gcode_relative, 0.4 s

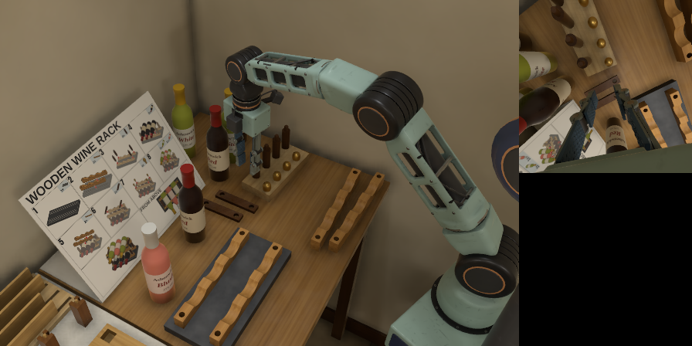R 605 111 145, 0 0 -100, -99 -10 0, 36. Base. Camera -145 724 1070, 53 -47 -71, -65 -76 0

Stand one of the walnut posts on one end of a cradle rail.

G91 G1 X33.2 Y-53.6 Z-3.4 A0.0 B0.1 C-5.9 S35.5
